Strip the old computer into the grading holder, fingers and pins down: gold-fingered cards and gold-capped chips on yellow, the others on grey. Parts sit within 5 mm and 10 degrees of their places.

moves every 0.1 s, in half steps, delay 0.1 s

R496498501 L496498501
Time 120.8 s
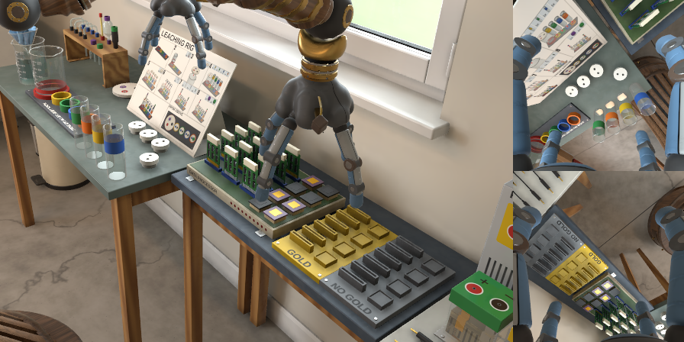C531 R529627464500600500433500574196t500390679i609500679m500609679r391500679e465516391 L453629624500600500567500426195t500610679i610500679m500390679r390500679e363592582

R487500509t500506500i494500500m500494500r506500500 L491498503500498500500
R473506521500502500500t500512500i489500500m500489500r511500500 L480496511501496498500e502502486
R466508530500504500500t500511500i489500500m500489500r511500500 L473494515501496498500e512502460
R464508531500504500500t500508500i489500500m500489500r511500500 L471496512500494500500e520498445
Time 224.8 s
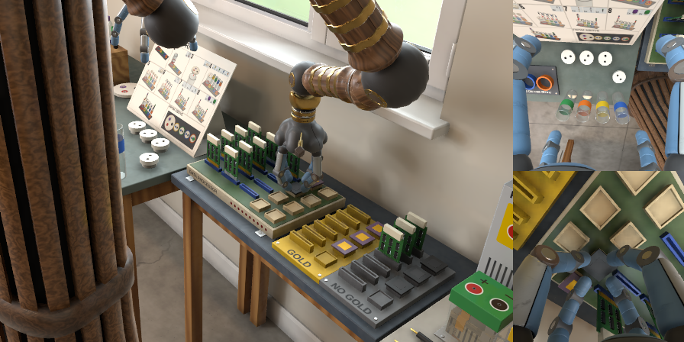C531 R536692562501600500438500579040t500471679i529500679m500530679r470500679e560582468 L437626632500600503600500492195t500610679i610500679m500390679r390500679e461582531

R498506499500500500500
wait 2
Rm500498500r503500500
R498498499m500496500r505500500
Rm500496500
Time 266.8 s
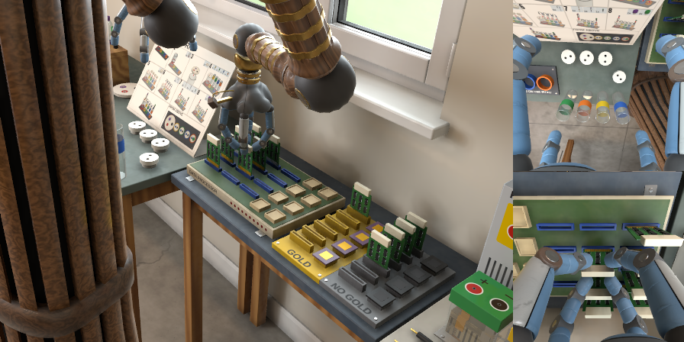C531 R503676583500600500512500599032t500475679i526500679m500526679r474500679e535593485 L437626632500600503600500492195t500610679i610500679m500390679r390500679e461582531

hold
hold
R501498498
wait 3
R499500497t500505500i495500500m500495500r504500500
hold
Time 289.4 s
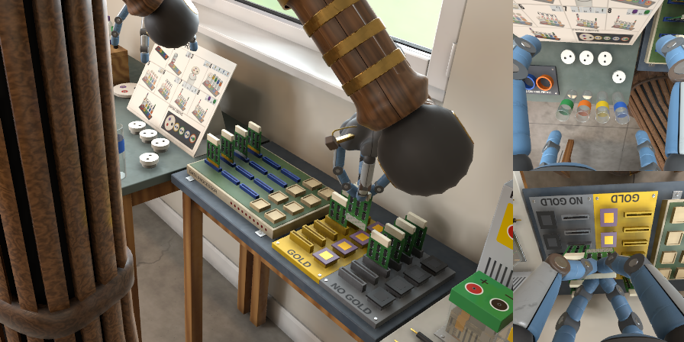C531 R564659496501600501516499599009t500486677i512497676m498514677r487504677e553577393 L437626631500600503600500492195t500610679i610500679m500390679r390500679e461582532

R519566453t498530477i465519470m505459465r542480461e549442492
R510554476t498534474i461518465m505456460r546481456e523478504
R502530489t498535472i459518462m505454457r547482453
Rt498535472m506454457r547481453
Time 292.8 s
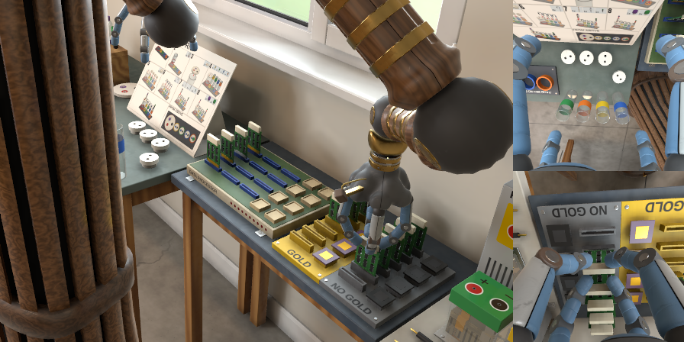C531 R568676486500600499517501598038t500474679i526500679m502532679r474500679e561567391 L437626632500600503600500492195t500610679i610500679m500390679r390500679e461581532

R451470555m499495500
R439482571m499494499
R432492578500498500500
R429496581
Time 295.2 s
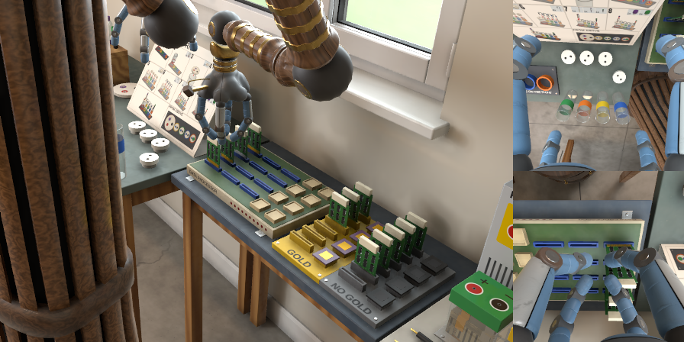C531 R486670585500600498512502599033t500474679i526500679m500526679r474500679e534590491 L437626632500600503600500492195t500610679i610500679m500390679r390500679e461582531

R471528536e475488539
R490532513e485498514
R501520503
hold
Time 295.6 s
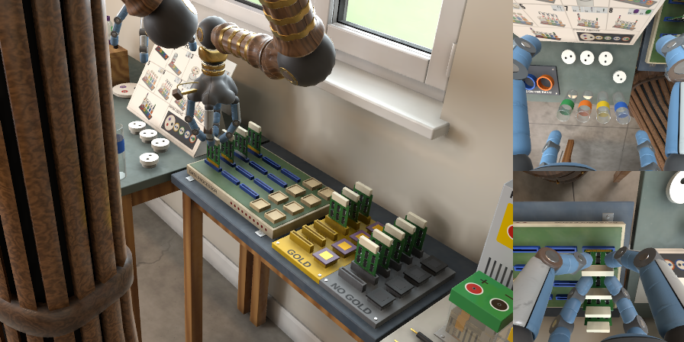C531 R480677592500600499512501599033t500474679i526500679m500526679r474500679e527587501 L436626632500600503600500492195t500610679i610500679m500390679r390500679e461582531

hold
R501498498
hold
hold
R501498498
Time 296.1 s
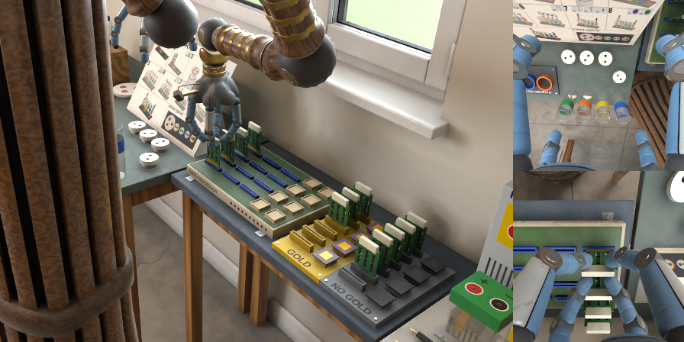C531 R481676592500600500512500599033t500474679i526500679m500526679r474500679e528587501 L436626632500600503600500492195t500610679i610500679m500390679r390500679e461582531

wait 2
Rt500501500r501500500
Rt500506500i495500500m500495500r505500500
hold
Rt500506500i495500500m500495500r505500500
Rt500501500i495500500m500494500r506500500
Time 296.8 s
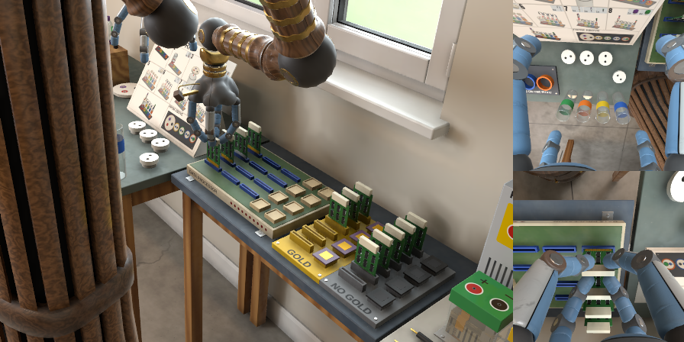C531 R481676592500600500512500599023t500479680i522500679m500522679r479500679e528587501 L436626632500600503600500492195t500610679i610500679m500390679r390500679e461582531

Ri495500500m500494500r505500500
Rt500500499i495500500m500494500r506500500
Rt500503498i497501498m500497498r503500498
Rt500519490i476501485m500477485r524500485
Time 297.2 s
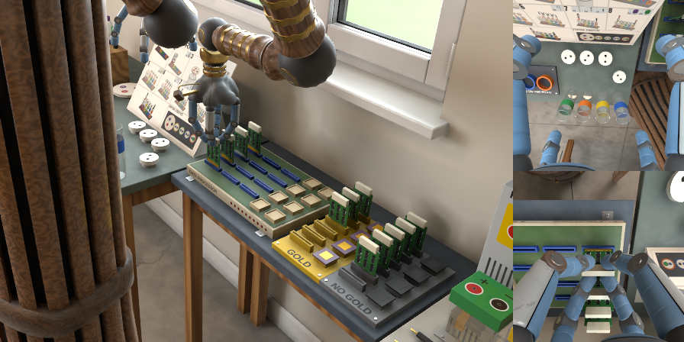C531 R481676592500600500512500599019t500479679i519499680m500518680r483500680e528587501 L436626632500600503600500492195t500610679i610500679m500390679r390500679e461582531

Rt500532479i459501467m500459467r541500467
Rt500538471i451501454m501452455r548498454
R501492498t500535472i457504460m503454457r546496456
R500484500t500534473i460506464r546495457
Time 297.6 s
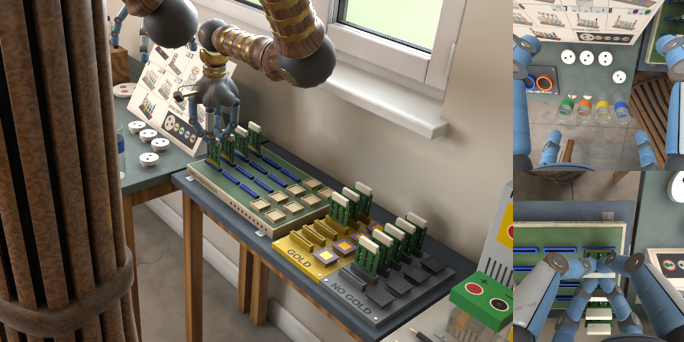C531 R481677591500600499512501599010t500485677i511496675m497514677r487503677e527588500 L436626632500600503600500492195t500610679i610500679m500390679r390500679e461582531

R502472501i460507464m504455458
R501468498t500533474r545494457
R510468487
R524470475i460509464r545492457
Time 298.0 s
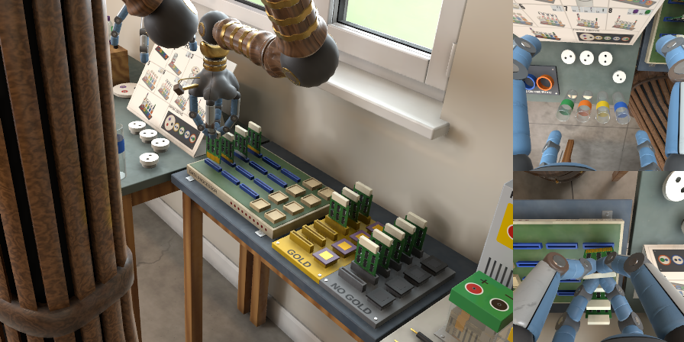C531 R482671591500600500512500599009t500485676i512495675m499513676r487504676e530587499 L436626632500600503600500492195t500610679i610500679m500390679r390500679e461582531

R543480456e534510455
R560492438500500500500i460510465r545491458e540516433
R571500431e538520420
R573502427500502500500t499533474i460511464m503455458r545490457e535518418
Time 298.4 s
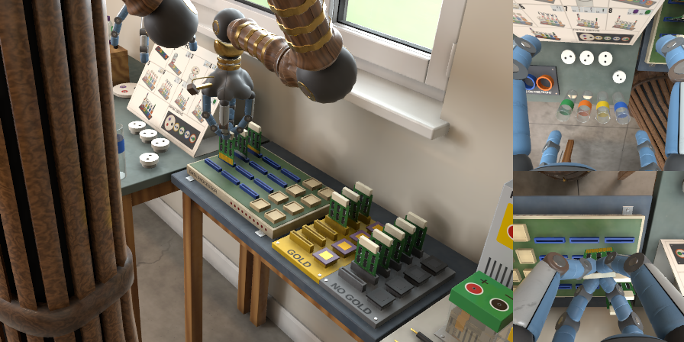C531 R494668579500600501512499599009t500485676i512495675m499513676r487504676e538591484 L437626632501600503600500492195t500610679i610500679m500390679r390500679e461582531

R573502427498502499500e532514419
R572504426t499533474i460513464r545489457e530510422
R573504427497502498500e529504424
R575502428498504499500e531498425
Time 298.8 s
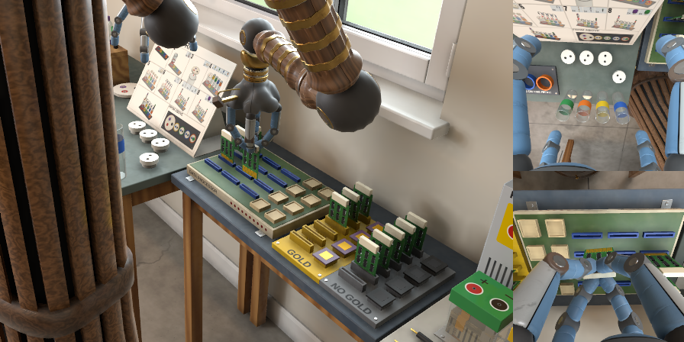C531 R510669563500600501514499599009t500485676i512495675m499513676r487504676e544594464 L437626632500600503600500492195t500610679i610500679m500390679r390500679e461582531

R573502427t499533474i460514465m504455458r545488457e532492426
R573504427497502501500e533488429
R573504427t499533474i460515465r545487457
R575502428497502498500
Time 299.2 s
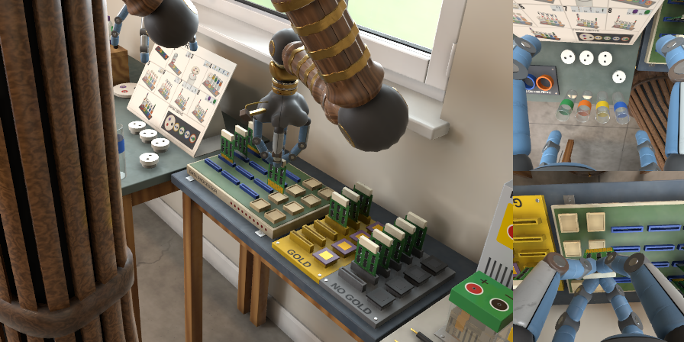C531 R525669549499600501515499599009t500485676i512495675m499513676r487504676e550593450 L437626632500600503600500492195t500610679i610500679m500390679r390500679e461582531

R572502429498504499500t499533474i460516465r545486457
R572502429
R570502430t499533474i461517465r545485456
R568504433t499533474i461518465
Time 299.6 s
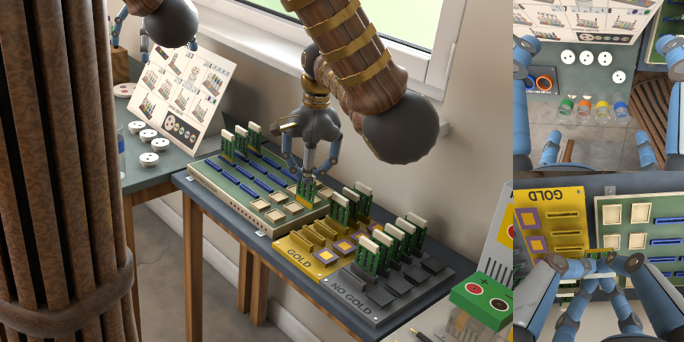C531 R541670534500600501517499599009t500485676i512495675m499513676r487504676e555589432 L437626632500600503600500492195t500610679i610500679m500390679r390500679e461582531

R553512446t499533474m505455458r545484456
R534522467t499533474i461519465
R515520483t498533474r545483456
R504508493t498533474i461520465
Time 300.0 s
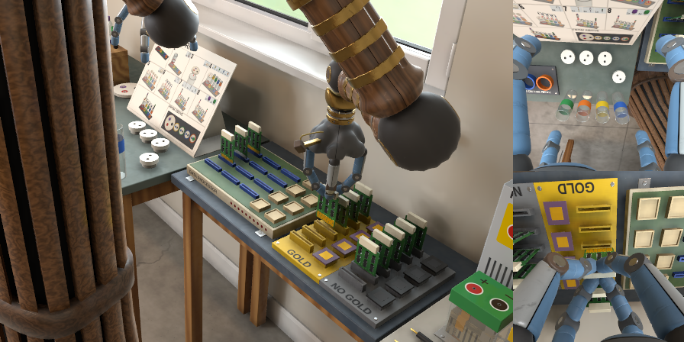C531 R552674523500600501517499599009t500485677i512495675m499513676r487503676e558584420 L437626631500600503600500492195t500610679i610500679m500390679r390500679e461582532

Rt498533474
Rt498533474i461521465r546482456
Rt498533474r546482455
Rt498533474i461522465r546481455
Rt498533474
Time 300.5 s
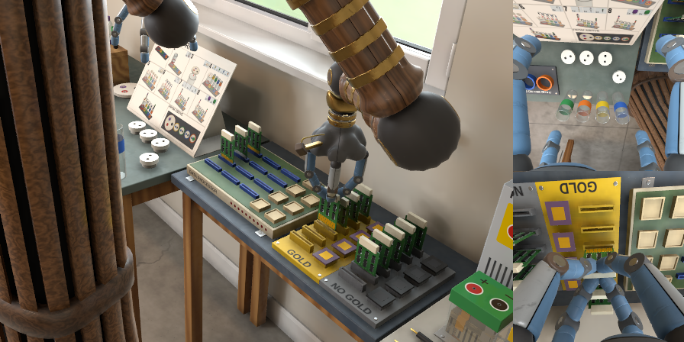C531 R552674523500600500517500599009t500485677i512496675m499513676r487503676e558584420 L437626632500600503600500492195t500610679i610500679m500390679r390500679e461582532

R495498501t498533473i461523464m506454457
Rt498533473r546480454
Rt498533473
Rt498533474
Rt498533474
R498498499498502499500t498533474
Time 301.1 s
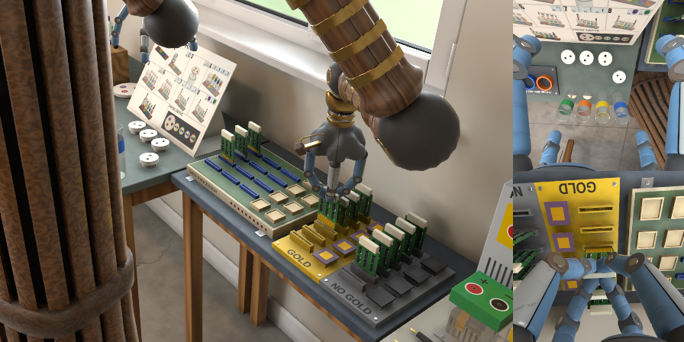C531 R552674523500600500517500599009t500485676i512495675m499513676r487503676e558584421 L437626632500600503600500492195t500610679i610500679m500390679r390500679e461582532

R498500499t498533474
R497504501498502499500t498533474
R497510498498502499500t498533474
R497516498t498533474
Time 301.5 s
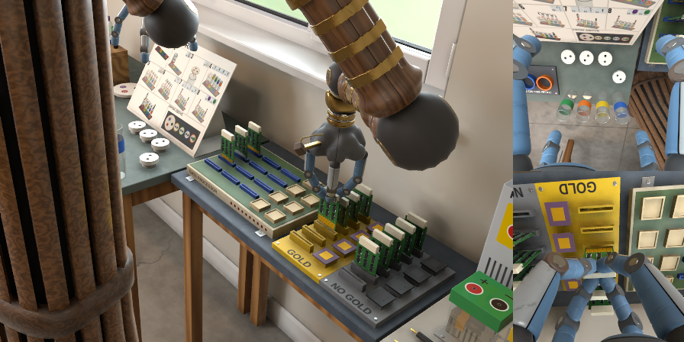C531 R552675523500600499518501598009t500485676i512495675m499513676r487503676e558585422 L437626632500600503600500492195t500610679i610500679m500390679r390500679e461582532

R498518499t497533474m507454457
R498518499t497533473
R497516501t497533473
R497512501t497533473
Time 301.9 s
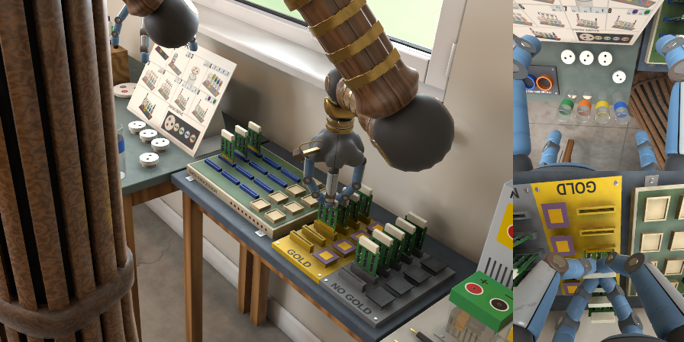C531 R552679523500600499519501598009t500485676i512495675m499513676r487503676e557586422 L437626632500600503600500492195t500610679i610500679m500390679r390500679e461582532

Rt497533473
R497500498t497533473
Rt497533473
Rt497533473
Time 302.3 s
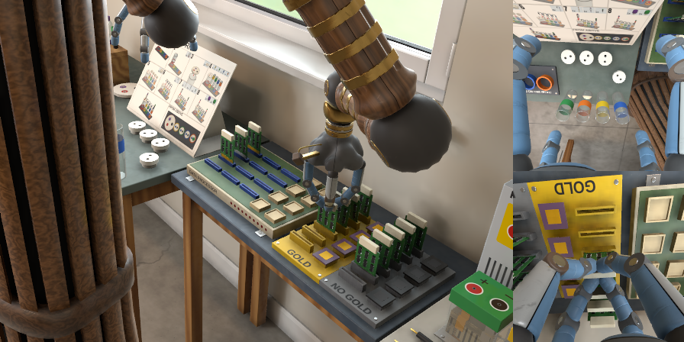C531 R552681523500600499519501598009t500485676i512495675m499513676r487503676e556586422 L437626632500600503600500492195t500610679i610500679m500390679r390500679e461582532

Rt498525483i467515474m504464472r539486466
Rt499508496i490504495m502488494r512496494
Rt500499500i501500500m500501500r499500500
hold
Rt500499499i501501499m501501499r499499499
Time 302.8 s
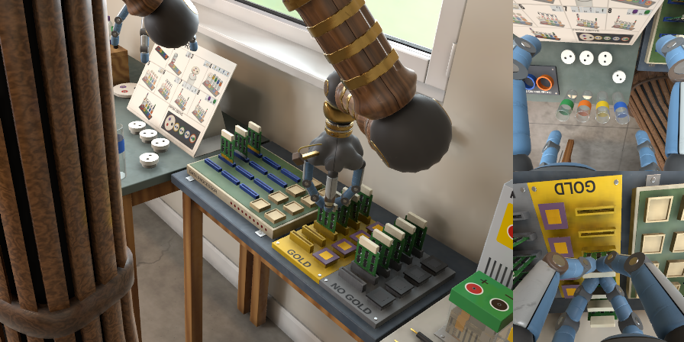C531 R552681523500600499519501598014t500483677i514494675m498516677r485504677e556586422 L437626632500600503600500492195t500610679i610500679m500390679r390500679e461582532

Rt500499499i502501500m501501499r499499499
Rt500497499i504501500m501503499r497499499
Rm501503500
Rt500497500i503502500r497498500
Rt500499500i501501500r499499500
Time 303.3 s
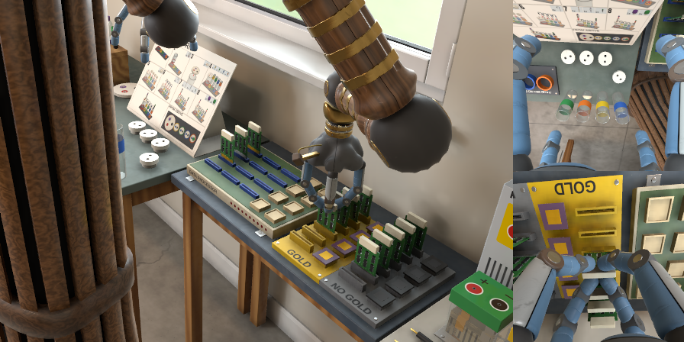C531 R552681523500600499519501598020t500479676i517495675m499518676r482503676e556586422 L437626632500600503600500492195t500610679i610500679m500390679r390500679e461582532

R497494501t500498501i504502501m501506501r496499501
R496474502t500497502i505502503m501508502r495498502
R489458510t500497502i506503503m501506502r494498502
R473460530t500497501i505502502
